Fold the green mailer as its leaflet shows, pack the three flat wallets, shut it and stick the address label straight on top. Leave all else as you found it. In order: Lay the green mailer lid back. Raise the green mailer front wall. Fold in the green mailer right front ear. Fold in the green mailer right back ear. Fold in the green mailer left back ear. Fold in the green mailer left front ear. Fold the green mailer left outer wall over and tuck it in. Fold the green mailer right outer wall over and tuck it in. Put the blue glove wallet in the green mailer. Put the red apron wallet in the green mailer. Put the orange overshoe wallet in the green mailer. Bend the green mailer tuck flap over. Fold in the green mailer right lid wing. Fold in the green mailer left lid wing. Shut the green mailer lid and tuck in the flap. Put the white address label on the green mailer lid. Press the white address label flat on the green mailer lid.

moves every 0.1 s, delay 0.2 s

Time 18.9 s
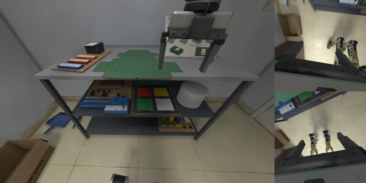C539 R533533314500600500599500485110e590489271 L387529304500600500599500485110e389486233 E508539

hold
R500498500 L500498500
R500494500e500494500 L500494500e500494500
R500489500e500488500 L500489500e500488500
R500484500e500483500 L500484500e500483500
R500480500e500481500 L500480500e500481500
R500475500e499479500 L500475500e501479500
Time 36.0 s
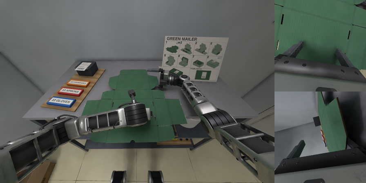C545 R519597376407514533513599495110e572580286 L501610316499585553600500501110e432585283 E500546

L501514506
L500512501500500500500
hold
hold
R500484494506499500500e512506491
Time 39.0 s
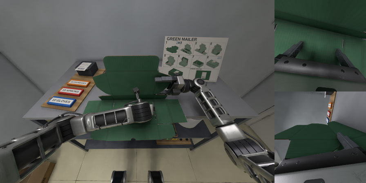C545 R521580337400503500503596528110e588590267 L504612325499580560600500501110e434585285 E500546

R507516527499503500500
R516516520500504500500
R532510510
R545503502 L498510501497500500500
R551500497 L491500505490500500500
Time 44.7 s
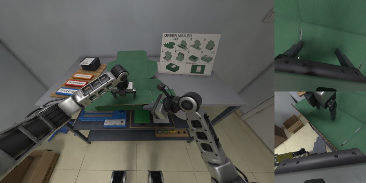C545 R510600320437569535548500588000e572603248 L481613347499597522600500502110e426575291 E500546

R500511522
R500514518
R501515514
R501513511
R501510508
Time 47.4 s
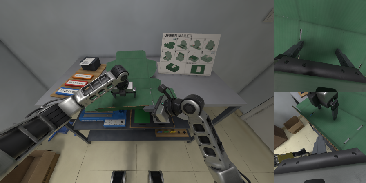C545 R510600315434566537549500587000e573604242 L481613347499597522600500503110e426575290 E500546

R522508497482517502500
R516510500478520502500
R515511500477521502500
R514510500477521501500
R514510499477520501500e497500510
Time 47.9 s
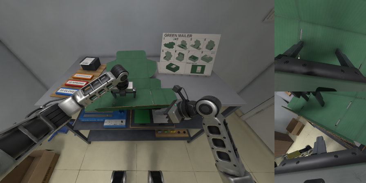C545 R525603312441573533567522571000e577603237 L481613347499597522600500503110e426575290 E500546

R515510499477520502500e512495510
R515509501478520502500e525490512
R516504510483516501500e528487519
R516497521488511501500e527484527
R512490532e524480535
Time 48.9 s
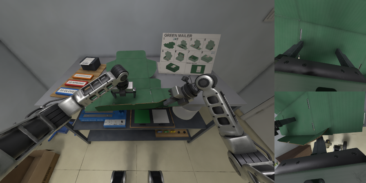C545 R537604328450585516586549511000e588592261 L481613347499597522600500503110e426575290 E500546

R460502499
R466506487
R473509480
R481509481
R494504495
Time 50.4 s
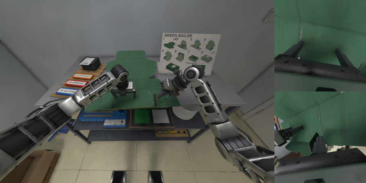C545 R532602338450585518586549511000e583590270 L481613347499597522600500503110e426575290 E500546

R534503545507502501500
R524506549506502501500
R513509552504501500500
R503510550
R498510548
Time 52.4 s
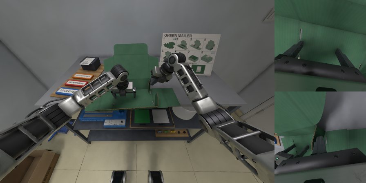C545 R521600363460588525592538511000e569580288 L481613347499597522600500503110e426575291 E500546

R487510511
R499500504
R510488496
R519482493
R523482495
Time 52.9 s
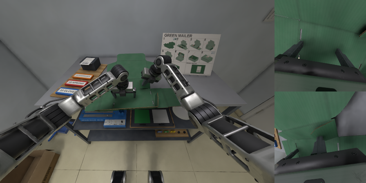C545 R511604367460588524592538512000e561577291 L481613347499597522600500503110e427575290 E500546

R524485500
R526488506
R523490508498500498500
R517491507495500494500
R508490503490499488500
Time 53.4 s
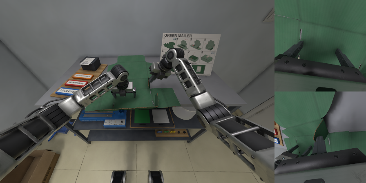C545 R523595366460588524592539512000e569576291 L481613347499597522600500503110e426575290 E500546

R498488497485499482500
R491487493482499479500
R489487492481499478500
R492489494485499481500
R497494497492499490500
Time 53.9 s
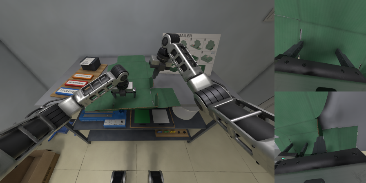C545 R526589365483599504598516507000e561560301 L481613347499597522600500503110e426575290 E500546

hold
hold
hold
R500501502500500500540
R502501502500500500540
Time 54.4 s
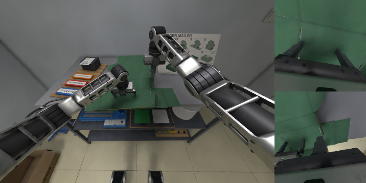C545 R524585363501599489600500507000e551548305 L481613347499597522600500503110e426575290 E500546

R502507502500500500533
R501515501
R501524499
R501529498
R500532498
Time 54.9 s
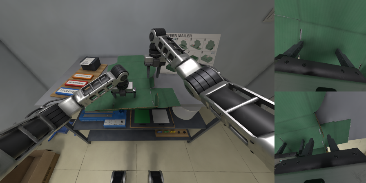C545 R524588363500599489600500507045e551549305 L481613347499597522600500503110e426575290 E500546

R499529498
R500518499
hold
hold
R499501501
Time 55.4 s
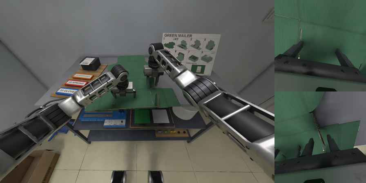C545 R525602362501599489600500507045e552557302 L481613347499597522600500503110e426575290 E500546

R499501501500499500460
R500501501500499500460
R500501501500500500460
hold
hold
hold
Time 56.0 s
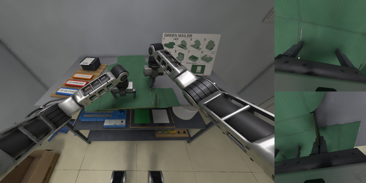C545 R524602362500599490600501508003e552557302 L481613347499597522600500503110e426575290 E500546

R501507493505501499500
R501513485510503499500
R500519482513509499500
R496523484513516499500
R493523490512522500500
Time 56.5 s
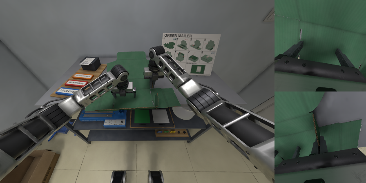C545 R524604359500600503600499505003e558566299 L481613347499597523600500503110e426575291 E500546

R491521495510525501500
R490519499507524502500
R491518502504520502500
R495519503502512503500
R500520504
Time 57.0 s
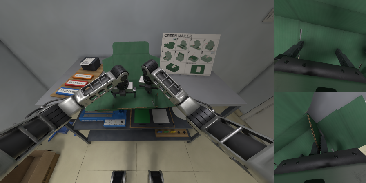C545 R520611354511596524594497467005e559579290 L481613347499597523600500503110e427576291 E500546

R503516504
R503515504498502503500
hold
hold
L497499498497500499460
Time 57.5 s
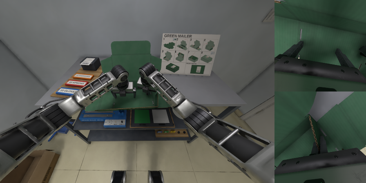C545 R518613355512596525592499461003e557581289 L481613347499597523600500502110e427576291 E500546

L491486497497500497460
L475480500498500492460
L459483501497501488460
L448488502497501486460
L445491503497500485460
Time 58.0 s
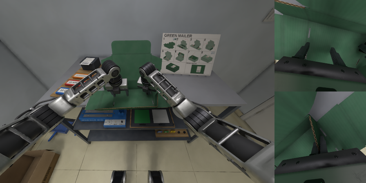C545 R518613355512596524592499460003e557581289 L473607346507598520600492502068e421575289 E500546

L444495506498500486470
L445498511498500487500
L452499520498500490500
L463500529498500492500
L478502542
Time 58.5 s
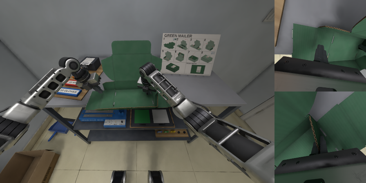C545 R519613355512596524592499460003e557581289 L443603349533593516594466503000e400572277 E500546

L494503550500500498500
L514503538503500494500
L528503519505499489500
L533505504506499488500
L531505495507499490500
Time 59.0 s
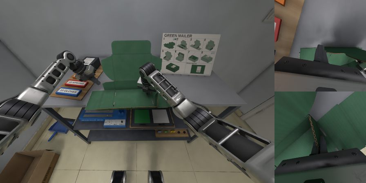C545 R519613355512596524592499460003e557581289 L439603368545588517589454502000e407566288 E500546

L520505479506499497500e484519473
L511505464505498506500
L516505461504497511500
L526504467505497513500
L536504479506497514500
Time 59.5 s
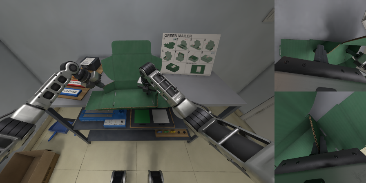C545 R519613355512596524592499460003e557581289 L450605357548583529587451499000e403575277 E500546

L542505492506497514500
L541504507505497511500
L535503518503498508500
L526502524501499505500
L518502523
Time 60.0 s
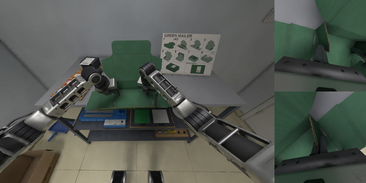C545 R519613355512596524592499460003e557581289 L470606351525588541596472500000e408580277 E500546

L505501508
L493501491
L484501482500500498500
L480501481499501496500
L476501486497502494500
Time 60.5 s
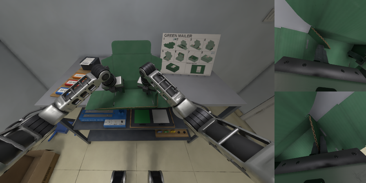C545 R519613355512596524592499460003e557581289 L473606354523588541597475501000e415579282 E500546

L473502492495502492500
L470502494495503491500
L468501492495503492500
L467500480494502493500
L466499467494502494500
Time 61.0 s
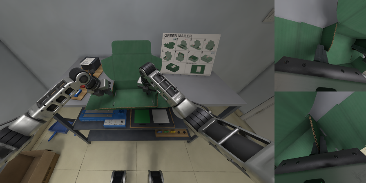C545 R519613355512596524592499460003e557581289 L458606347536587535592462499000e402579272 E500546

L465499459494502494500
L468500455494502495500
L479505452496502497500
L491510450497501498500
L501514449
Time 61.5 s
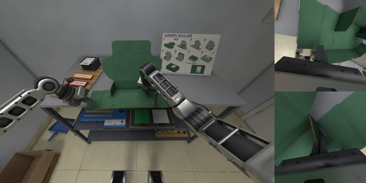C545 R519613355512596524592499460003e557581289 L440605326546585525588452500000e384572252 E500546

L510515453e481458472
L527513469
L540510489
L535503508
L521495520
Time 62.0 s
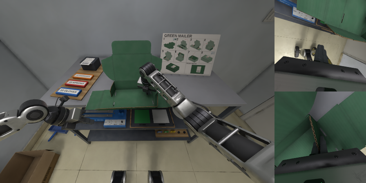C545 R519613355512596524592499460003e557581289 L447611303548585523587451500000e375557234 E500546

L504487530
L494482537
L499481539
L512484539
L528489532
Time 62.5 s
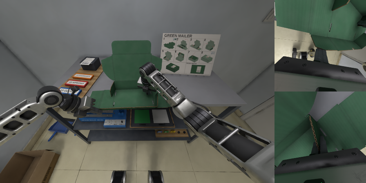C545 R519613355512596524592499460003e557581289 L453605316548585523587451500000e383571246 E500546

L539494523
L542501508
L539506496
L533511487
L525513485
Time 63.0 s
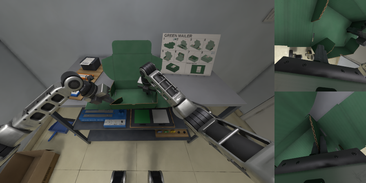C545 R519613355512596524592499460003e557581289 L470601327547585523587451500000e396579265 E500546

L510507494
L495498506
L484493515
L478491517
L474493512
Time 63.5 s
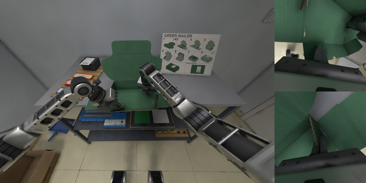C545 R519613355512596524592499460003e557581289 L476603324548585523587451500000e401582266 E500546

L471496507
L469501503501500502500
L467503501503499505500
L463505502508496512500
L462505504512494518500
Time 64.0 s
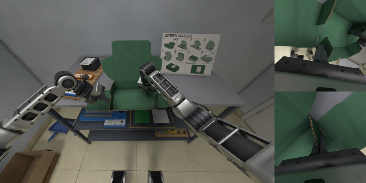C545 R519613355512596524592499460003e557581289 L460601328546585524588453500000e393577263 E500546

L477503504509496513500
L493502503
hold
hold
hold
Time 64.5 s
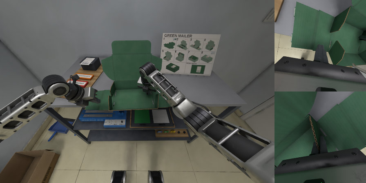C545 R519613355512596524592499460003e557581289 L448602329528588538595470500000e386572256 E500546

hold
L500501503
L501502504
L501502504
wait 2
L493502499508497510540
